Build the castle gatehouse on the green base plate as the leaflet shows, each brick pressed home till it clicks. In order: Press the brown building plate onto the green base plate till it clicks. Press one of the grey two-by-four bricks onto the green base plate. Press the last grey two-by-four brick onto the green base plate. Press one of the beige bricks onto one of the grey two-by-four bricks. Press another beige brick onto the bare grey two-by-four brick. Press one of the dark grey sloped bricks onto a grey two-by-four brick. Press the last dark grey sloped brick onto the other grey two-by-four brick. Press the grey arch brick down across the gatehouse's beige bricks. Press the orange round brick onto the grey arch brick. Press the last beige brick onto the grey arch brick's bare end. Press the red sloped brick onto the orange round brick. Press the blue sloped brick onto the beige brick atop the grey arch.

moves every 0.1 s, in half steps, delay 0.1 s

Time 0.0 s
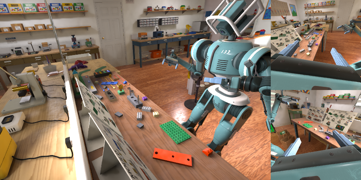C527 R571590545465512407410469530110e654620580 L591567411431513572572527564110e671622382

hold
B502499503
B506495509
B512489519
B518484528
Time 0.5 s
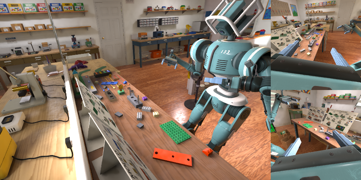C527 R568590544467512406409468528110e652620581 L590567410430512570571528565110e671622383

B523480537
B528477544
B533473551
B537470557
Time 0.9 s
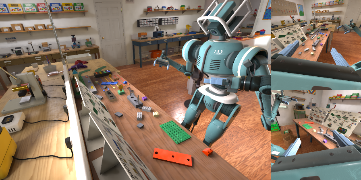C527 R549590538479512403407468517110e630620584 L587567408422512561562528573110e670622389

B539469561
B541468564
B542467565
B543466566
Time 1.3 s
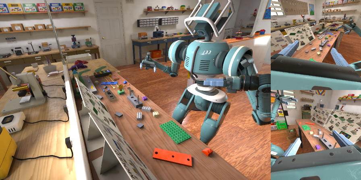C527 R520590523497512401405468499110e592620584 L582567403412512546547528584110e667622400

B541467563
B539468561
B536471557
B533473552
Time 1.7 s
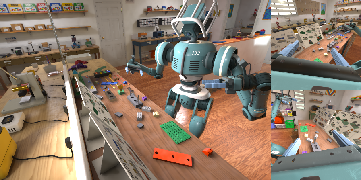C527 R494590504516512402407469481110e552620577 L577567397405513528530527591110e662622411

B529476545
B524480537
B518485529
B512490520
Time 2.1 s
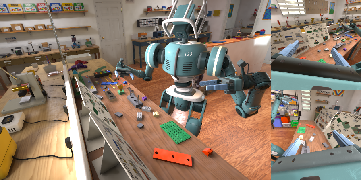C527 R477591486530512405411469468110e521620565 L575567392402513515518527595110e656622419

B506495511
hold
hold
hold
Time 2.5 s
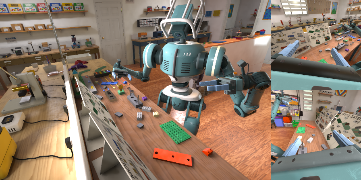C527 R476590484532512406411469466110e518620563 L575567391402512513516527595110e656622420

hold
hold
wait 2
R498500500500500502500
R494502499499504504500
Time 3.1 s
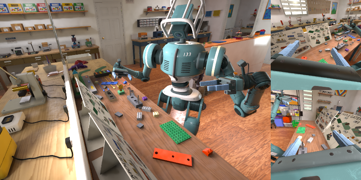C527 R476590484531512406411469466110e518620563 L575567391402513513516527595110e656622420

R487504495498506510500e502498502
R479506491498508516500e499496504
R471508491499512520500e499498504
R465512492498516526500e503498505
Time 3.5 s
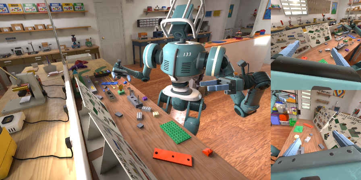C527 R473591483527513405412462470110e518620564 L575567391402512513516527595110e656622420

R459514491499518533500e505498505
R451514491499520539500e503496505
R446514494502522546500e503496505
R439516496505524552500e505496507
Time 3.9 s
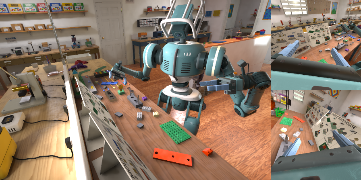C527 R464594481510516402421441482110e518619564 L575567391402513513516527595110e656622420

R434516499507526559500e505496507
R429512504510528566500e505494507
R428508510515526569500e505494507
R427506516520526574500e505494507
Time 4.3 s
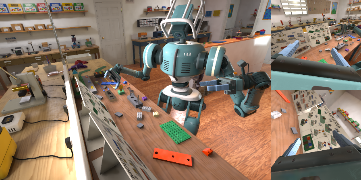C527 R450597480483519403452413491110e519618566 L575567391402513513516527595110e656622420

R428502520525526581500e506494510
R431494525531528587500e506492510
R434486530537528590500e506492510
R441478534543526592500e504492509
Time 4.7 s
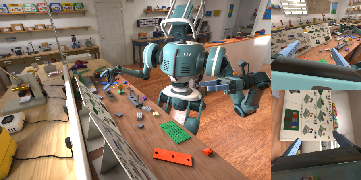C527 R434597485453516413507403478110e520617568 L575567391402513513516527595110e656622420

R447470535549526593500e504492509
R455460535552528596500e504492509
R463450539559532602500
R465440545566536607500
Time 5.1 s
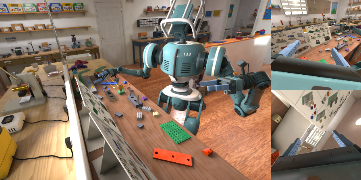C527 R422591492430501429558442442110e520614570 L575567391402513513516528595110e656622420

R468430550571540611500
R482424545575540611500
R502424529575538611500
R521430509575534611500
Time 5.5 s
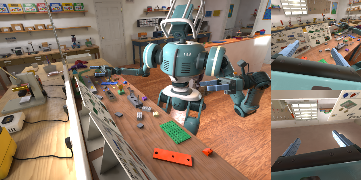C527 R416574503424467444541542419110e518610574 L575567391402513513516527595110e656622420

R539442490575530611500e485482513
R552460477572526609500e485480513
R561478467566520605500e485480511
R567500460561514602500e485482511
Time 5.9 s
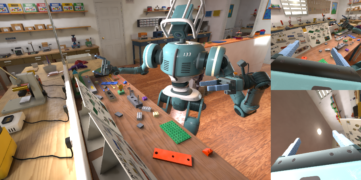C527 R423564501446447435477584451110e516607576 L575567391402512513516527595110e656622420

R569520458557508599500
R569538460555502592500
R565550468550496587500
R561562475545490582500e485480511
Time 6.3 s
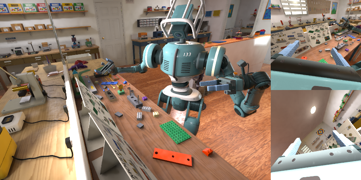C527 R438567492480452415418556487110e513603578 L575567391402513513516527595110e656622420

R555566482541486573500
R549570491538484566500
R541568499532484557500
R536566506528482549500
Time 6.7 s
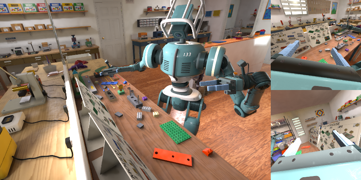C527 R451582489510478403401506489110e510599580 L575567391402513513516527595110e656622420

R529558509524482540500
R522550511521484534500
R518542512517486526500
R514532511512488519500
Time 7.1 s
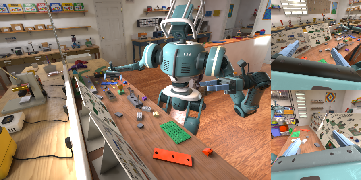C527 R457595491525502403406477475110e508597581 L575567391402513513516527595110e656622420

R510522509509490514500
R505512503
R502504500502498502500
hold
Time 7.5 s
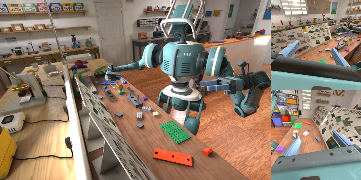C527 R460600492531511406411469467110e508596581 L575567391402513513516527595110e656622420

hold
R496502518502500498485e507512495
R492508537502500498471e514522491
R487514565509502496500e519524490
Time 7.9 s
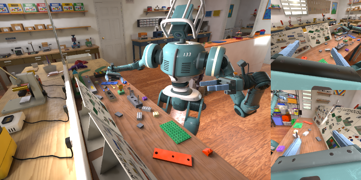C527 R459601495532513406411469466101e509599580 L575567391402512513516527595110e656622420

R484520589518502492469e516506500
R480522604527504488500e509492506
R479524612537506484473e502470519
R478526614543510481500e497462522
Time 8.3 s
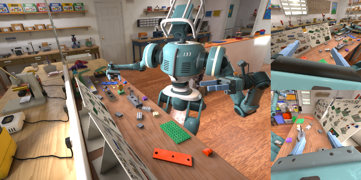C527 R456604512531522408409478464070e511599580 L575567391402512513516527595110e656622420

R477524612548514480476e494460519
R477524610552518479500e494456519
R480524606554520479500e491464514
R480524604553524481500e493462515
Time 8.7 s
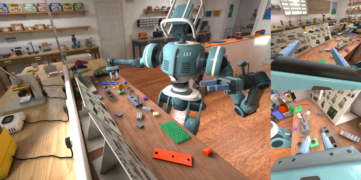C527 R451610536527549417404504471037e510590585 L575567391402512513516528595110e656622420

R479522600553526485500e493464513
R480522598552528487500e494472509
R480522598552532489500e495482505
R480522596551534491500e497486503
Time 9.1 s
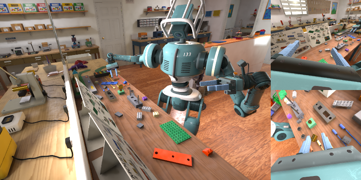C527 R447615559520575437403523496037e509584587 L575567391402512513516527595110e656622420

R481522594551536493500e499482506
R479522594550538497500e503486505
R479522594547538500500e502494502
R480522596544538504500e500508498
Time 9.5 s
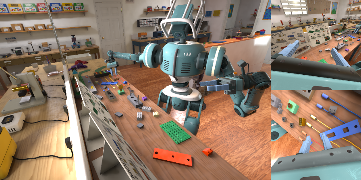C527 R443620580512593465408523531037e509581588 L575567391402512513516527595110e656622420

R482524596544536506500e498526491
R483522584535530508500e494526490
R484520572525524506500e492520490
R488514553518514504500e488516491
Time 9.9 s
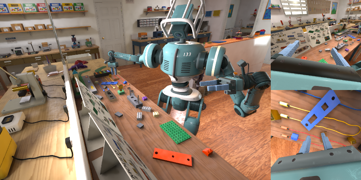C527 R439625599503600492419507559037e509584587 L575567391402513513516527595110e656622420

R492510535509506504500e491512494
R494506517
R497502505502500500500
hold
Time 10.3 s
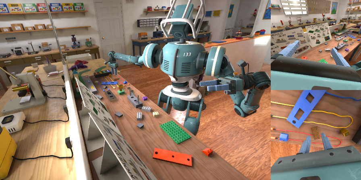C527 R437627608500600499424500564037e507587585 L575567391402513513516527595110e656622420

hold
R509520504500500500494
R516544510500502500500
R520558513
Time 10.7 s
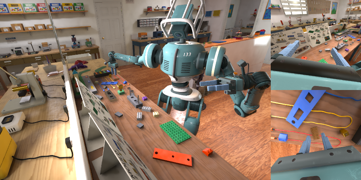C527 R438629608500600500423500564035e507587585 L575567391402513513516527595110e656622420

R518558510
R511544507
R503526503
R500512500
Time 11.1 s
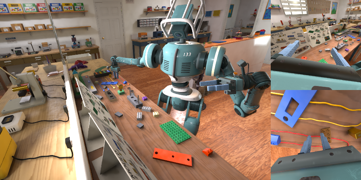C527 R441640610500600500424500565031e511591585 L575567391402513513516527595110e656622420

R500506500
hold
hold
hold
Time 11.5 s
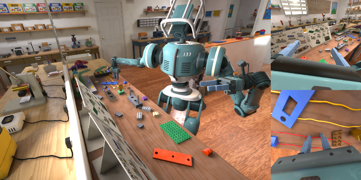C527 R441642610500600500424500565031e511592584 L575567391402513513516527595110e656622420

R500480498
R502458500500500500504e501490504
R509436512e504480509
R517426522500500502504e509472514
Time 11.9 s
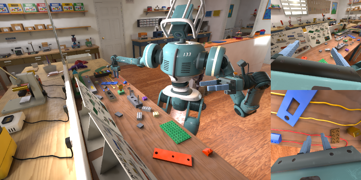C527 R442636611500600500424500565035e511591585 L575567391402513513516527595110e656622420

R519440523e509474512
R516464518500498500500e506482508
R510484510
hold
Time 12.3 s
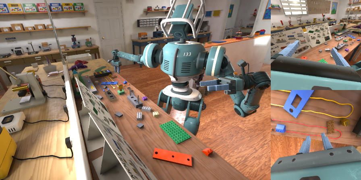C527 R445625615499600500423499564037e513585587 L575567391402512513516527595110e656622420

hold
hold
R487508513e477504495
R471516528500502500500e453504489
R454524541500504500500e431490486
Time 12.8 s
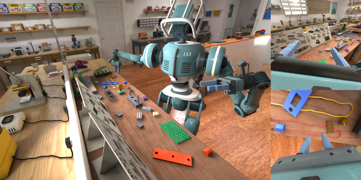C527 R444626618499600500424500565037e509586586 L575567391402512513516527595110e656622420

R445528551500504498500e411474478
R456528541e417474477
R469526528500502500500
R484516517
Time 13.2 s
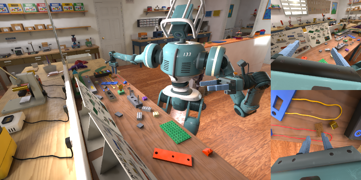C527 R435631626501600499425501566037e495581583 L575567391402513513516528595110e656622420

hold
hold
R500500500
R498502500502500500493
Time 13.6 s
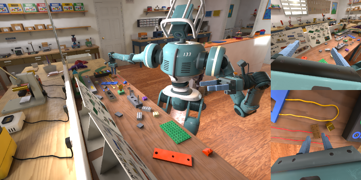C527 R433633628500600499426501567037e490579581 L575567391402512513516527595110e656622420

R498510500
R500520500
R502528502
R500532502
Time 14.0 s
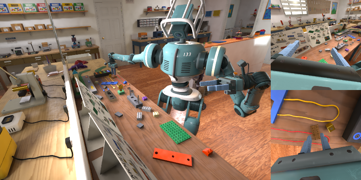C527 R432635628500600500426500567030e491580581 L575567391402512513516527595110e656622420

R498528500
R498522500
R500514500
R500508500
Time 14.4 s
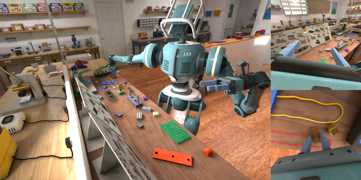C527 R432641628500600500426500567030e489581580 L575567391402513513516527595110e656622420

hold
hold
hold
R500500500502498500470
hold
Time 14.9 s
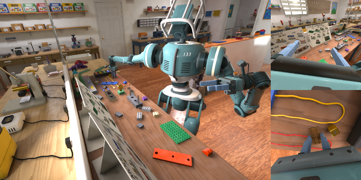C527 R432642628500600500425500567030e489582579 L575567391402513513516527595110e656622420

R500500500500500500500
hold
R498494498 L502506500500500500487
R493482494 L508524500
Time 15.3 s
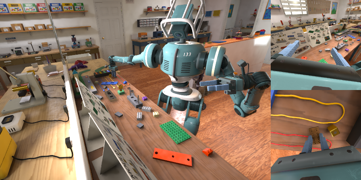C527 R432642628500600501425500566025e489582579 L575567391402513513516527595110e656622420

R482468480 L516550500500500500477
R460456452 L525580499
R447452426500502502500e490510491 L533602497500500500481
R448452404e492520490 L537616498
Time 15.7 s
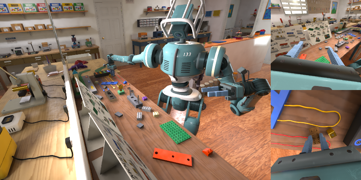C527 R428636623500600501425499566025e489581580 L578578391402512513516527595084e655626431

R459458392500502500500e498524489 L537616500500500500482
R475466384498504500500e505530489 L533604499
R491472377498506500500 L529588498498500500482
R506476374498506500500e517526498 L523562499
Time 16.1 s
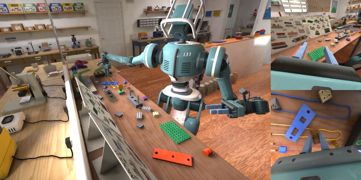C527 R418626600499600501427498568025e489587577 L586602391402512513516527595057e654630450

R517480373498504500500e520514504 L515538499500500498500
R528484375498504500500e521506509 L506516499
R537490375498506500500e515518499
R544494377497506497500e507530487
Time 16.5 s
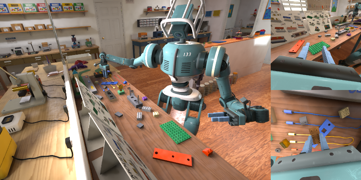C527 R421622572498600502429497570025e493591578 L589612391402512513516527595043e654630454

R548498378497506497500e501526486
R550502380498506498500e500514492
R556504381498506498500e495506495
R560504382498506500500e489502493
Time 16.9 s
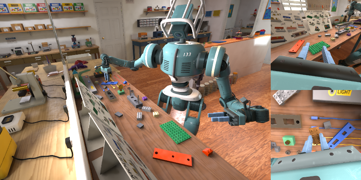C527 R432621546498600502432498574025e494595576 L589612391402513513516527595043e654630454

R563504385498506500500e482502488
R567502386497506497500
R568504388497506497500
R570504389498506498500
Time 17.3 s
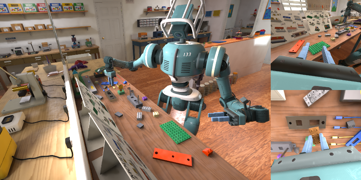C527 R445621521498600501436498577025e490596573 L589612391402513513516527595043e654630454

R574504390498506498500
R576506390498506500500
R569506405498506500500
R549504437498504498500
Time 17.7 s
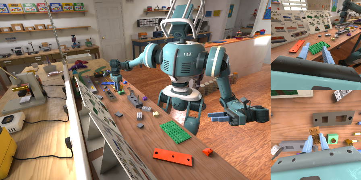C527 R461621497498600501439498579025e477591566 L589612391402513513516527595043e654630454

R532502460
R526502467497502497500
R524502466
R526504469500502498500e466452476
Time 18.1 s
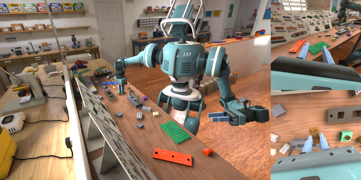C527 R470622486498600501441499581025e467581560 L589612391402513513516527595043e654630454

R523502470500502500500e473476467
R528502467498504500500e485532458
R536504459500504498500
R541506454500502498500
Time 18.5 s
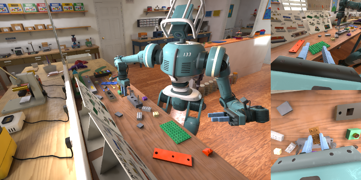C527 R476622480499600500442499582025e462578552 L589612391402513513516527595043e654630454

R542504450500502500500
R557504439500504500500e499568397
R575504421500506500500e494548372
R590506410500506500500e495524357
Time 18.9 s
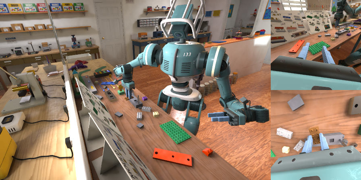C527 R486623468499600501444499583025e461596533 L589612391402513513516527595043e654630454

R595506409498506498500e504508357
R598506412498506498500e517506362
R599508416e528496367
R603510417498504498500e529474371 L500500500
